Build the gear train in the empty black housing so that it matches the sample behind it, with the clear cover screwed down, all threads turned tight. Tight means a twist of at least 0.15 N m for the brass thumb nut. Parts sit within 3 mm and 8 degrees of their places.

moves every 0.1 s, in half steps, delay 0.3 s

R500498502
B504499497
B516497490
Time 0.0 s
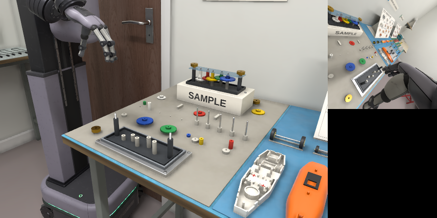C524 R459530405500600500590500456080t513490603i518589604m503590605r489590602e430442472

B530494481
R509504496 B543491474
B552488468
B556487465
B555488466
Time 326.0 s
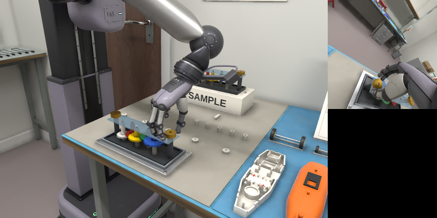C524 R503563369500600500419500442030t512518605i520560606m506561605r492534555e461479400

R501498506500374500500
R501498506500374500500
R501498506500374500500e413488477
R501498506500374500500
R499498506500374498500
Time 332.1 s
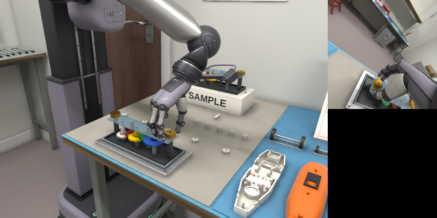C524 R503563369500600500419500441030t512518605i520561605m505561606r492534555e459480399

R501498504500378500500
R501498506500368500500
R501498506500364500500
R500498508500364500500
R498498508500364498500e404488479
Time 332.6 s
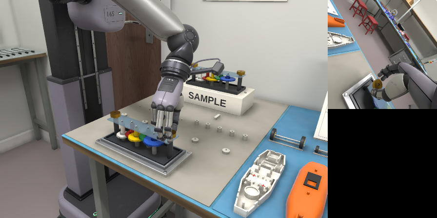C524 R503563368500600500469500405030t512518605i520561605m505561606r492534555e452474396

R499498506500364498500e413492485
R499498506500372498500
R499498504498388498500
R500496502498420498500
R500496500500454500500
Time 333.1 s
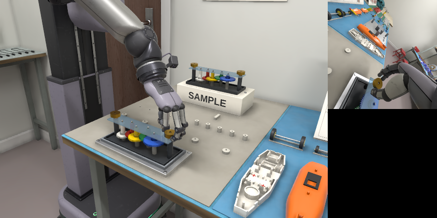C524 R503563369500600501562501422030t512517605i520561605m505561606r492534555e434469392

hold
R500498500500494500500
Rt500506500i500495500m500494500
hold
Rt500506500i500495500m500494500
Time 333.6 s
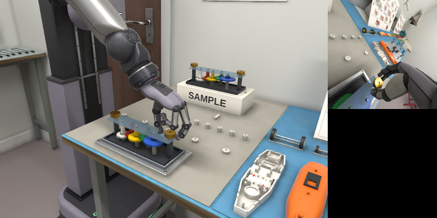C524 R503563369500600500590500457030t512517605i520561605m505561606r492534555e433465393

R502498502t500505500i500495500m500494500
Rt500500499i499495500m500499500
Rt501505498i499498499m500497498
Rt501512496i499496498m500495497r500500498
Rt502519494i499493497m500492496
Rr500500497
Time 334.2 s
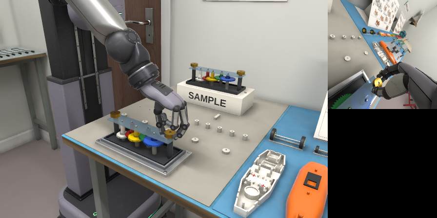C524 R503563369500600500590500457020t512522605i520555606m505555606r492534555e433465393

Rt502517495
Ri499492498r500500498
R500498502r500500498
R500498502500514500500r500500498
R500498502500536500500
R502500502500564500500r500500498
R500500502500592500500
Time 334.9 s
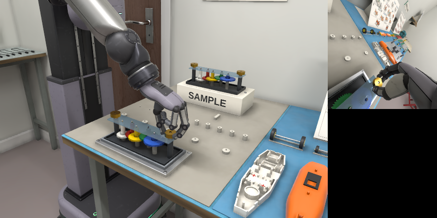C524 R503563369500600500590500457017t512524604i520555605m505554605r492534551e433465393

R500498502500610500500
R500498500500620500500r500501498e556518505
R500498500498622502500
R500498500498622502500
R500498502498622502500
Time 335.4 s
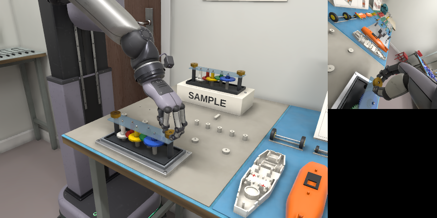C524 R503563369500600501554501416017t512524604i521555605m505554605r492534549e432469391

R500498502500622500500t503517495r499501499
R500498502500624500500
R498500500500624500500
R498500502500614502500
R500500502500600502500
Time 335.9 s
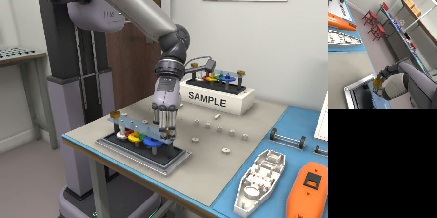C524 R503563369501600500468500405017t511524604i521554605m505554605r491536547e448473395

R500500502500572502500
R498500502500542500500
R498498502t505517495
hold
hold
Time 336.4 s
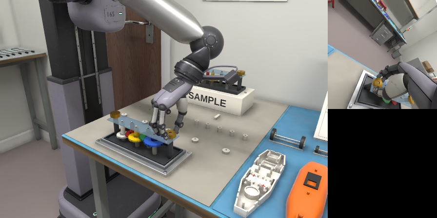C524 R503563369500600500414500450017t511524604i521554605m505554605r491536546e460482399

hold
Rt501509498i499496499m500497499
Rt499500500i500499500m500501500
Rt500499500i500502500m500502500
Rt500498500i500503500m500503500
Rt501497500i500505500m500504500
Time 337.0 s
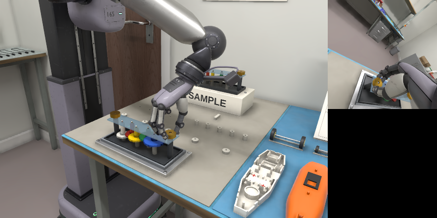C524 R503563369500600500411500454018t513523604i521554605m505553605r491536546e461483400

Rm500504500
Rt501498500
hold
hold
Ri500501500m500501500r500499504
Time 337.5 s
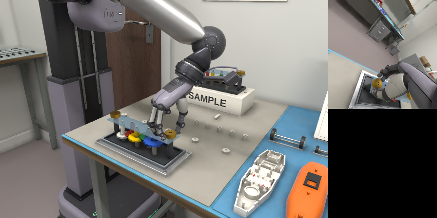C524 R503563369500600500411500453025t512519605i521558605m505557605r491536546e461483400

Rm500502500r501498505
Rr501498506
R502496502500486500500i499500500r500499505
R502496502500464500500i499500500r500500504
R500496502500434500500e467470483
R500498502500406500500
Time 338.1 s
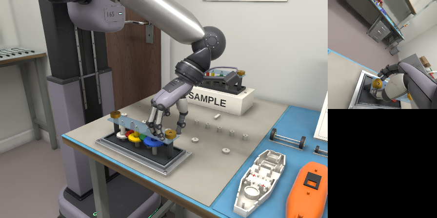C524 R503563369500600500411500453030t513518605i521560605m505560605r492534551e461483400

R499498504500386500500r500500501
R501498504500376500500
R501498506500374500500
R501498506500374500500
R501498506500374500500e409482476
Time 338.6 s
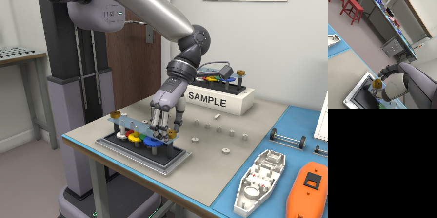C524 R503563368500600500444500417030t513518605i520560605m505561605r492534555e454477397

R501498506500374498500
R499498506500374498500
R499498506500372500500
R499500506500372500500
R501500504500374498500
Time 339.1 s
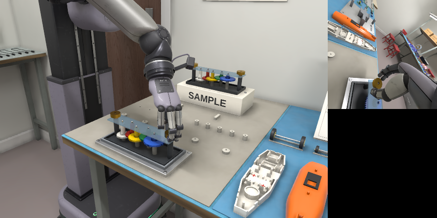C524 R503563369500600500532500405030t513518605i520560605m505561605r492534556e437471392

R500496500498382498500
R500492498498398498500
R498492500500426498500
R497494504502458500500
R497498504502482500500
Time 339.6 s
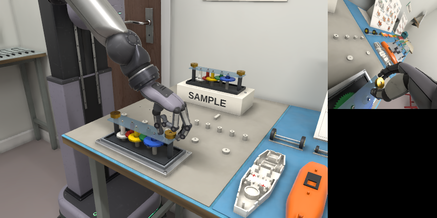C524 R503564370499600500595501468030t513518605i520560605m505561605r492534556e436464393

hold
R502498502t500506500i500496500m500496500
hold
Ri500495500m500496500
Rt499505500i500495500m500496500
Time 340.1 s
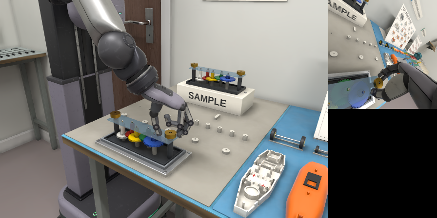C524 R503563369500600500600500500030t513518605i520560605m505561605r492534556e443462396

Rt499504500i500495500m500498500
Rt500501500i500499500m500500501
Rt501507498i500498499m500497499r500500499
Rt501513496i499495498m500494498r500500497
Rt502517494i499492497m500492496
hold
Rt501516495i499491498m499491497r500500498
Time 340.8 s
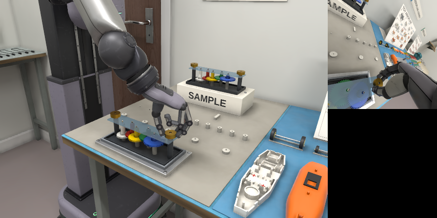C524 R503563369500600500600500500019t513524605i520555605m505557605r492534555e443462396

Rr500500498
Rr500500498
R500500502r500500498
R500500502500514500500
R500500502500540500500r500500498
R502500500500570500500
R502502502500598500500e413542467
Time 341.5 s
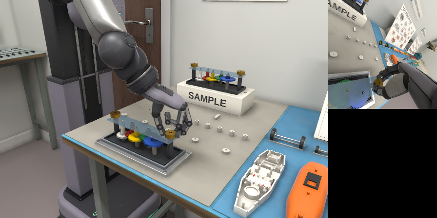C524 R503563369500600500600500500017t513525604i520553605m505556605r492534551e443462396

R500500500500616502500t502517494i499493498r500501498
R498498498500628500500
R498498498498634500500
R498498498498638500500
R498498498498638500500r500501500
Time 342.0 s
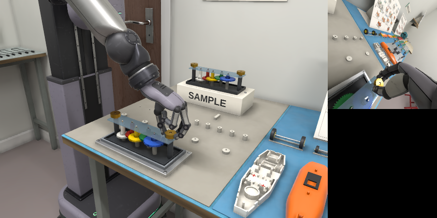C524 R503563370500600501588501452016t512525604i520552605m505556605r492534548e432466392

R498500500498636500500
R498500502498636502500e590530522
R498500502500636502500
R497500504500628502500
R497500504500610502500
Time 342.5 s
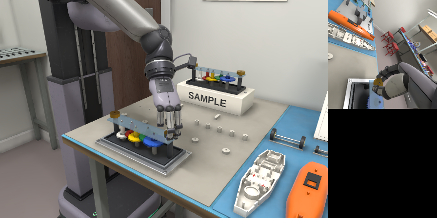C524 R503563369501600501509501400016t514525604i521553605m505555605r492536547e441472392

R497500506500582502500
R495500503500548500500
R495500503500522500500
hold
hold
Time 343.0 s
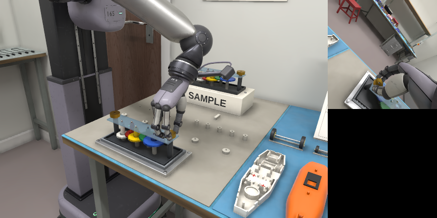C524 R503563369500600500430500429016t514525604i521553605m505555605r492536547e456480397

Rt499517494i498493497
R498498502t499514496i498494498m500494498
Rt500505499i499498499m500498499
Rt500499500i501501500m500501500
Rt500498500i501502500m500502500
Rt500498500i500503500m500504500
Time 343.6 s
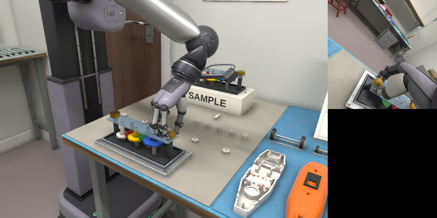C524 R503563369500600500423500437017t514524604i520553605m505555605r492536547e458481398

Rt500497500i500504500m500505500
Rt499496499i500506500r500499503
Rt498496499i500505500r500498505
Rt498498500r500498506
Rt499500500i499501500r500499505
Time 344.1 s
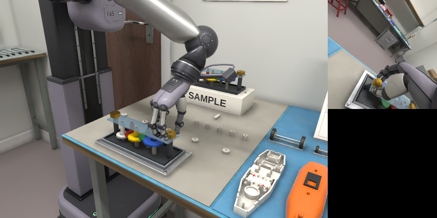C524 R503563369500600500423500436024t515520605i520556605m505558605r492536547e458481398

Rm501500500
Rr500500502
R500496502500496500500
R500496502500476500500r500500501
R500498502500450500500
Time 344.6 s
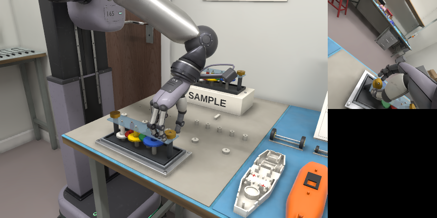C524 R503563369500600500423500436030t513518604i520561605m505561605r492534554e457481398

R500498502500416500500
R501498504498392500500
R501498504500376500500
R501498506500370500500
R501498506500366500500
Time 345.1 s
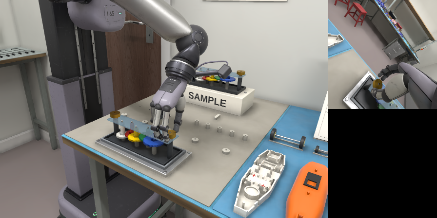C524 R503563368500600500447500415030t513518604i520561605m506561605r492534555e454478396

R500498508500366500500e404488479
R498498508500366500500
R499498506500370498500
R499498504500382498500
R500496502500402498500
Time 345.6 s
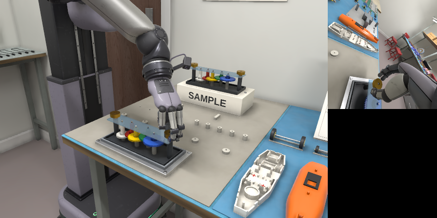C524 R503563369500600500530500404030t513518604i520561605m506561605r492534555e437471392

R502496500498436498500
hold
hold
R500498500500496500500t499502500i500497500m500497500
Rt499504500i500496500m500496500
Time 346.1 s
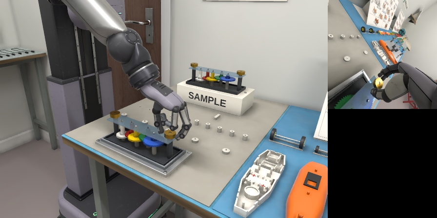C524 R503563370500600500590500456030t513518604i520561605m506561605r492534555e431467392

R500498502500500500500i500496500m500496500
Rt500504500i500496500m500496500
Rt500503500i500496500m500496500
Rt500503500i500496500m500495500
Rt500501500i500499500m500499500
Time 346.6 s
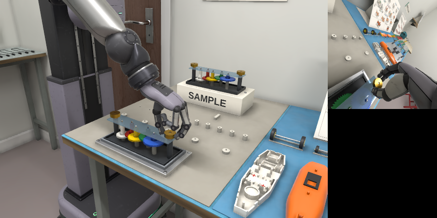C524 R503563369500600500591500459023t512521604i520557605m506557605r492534555e432466392

Rt501508498i499497499m499497498r500500499
Rt502514496i499494498m499494497r500500497
Rt502517495i499493498m499493497
Ri499492497m500492497
Rr500500498
Ri499491498r500500498
Ri499492498r500500498
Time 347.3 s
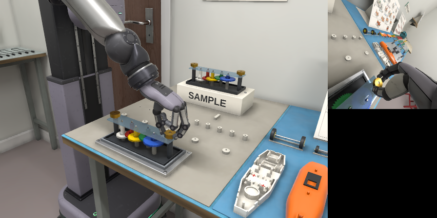C524 R503563369500600500591500459018t513523604i520555605m505554605r492534553e431466392

R502500502500502500500
R501500504500522500500r500500498
R500500502500548500500
R500500502500578500500
R500498500500602500500r500501498
R500498500500618500500
R500498500498624500500
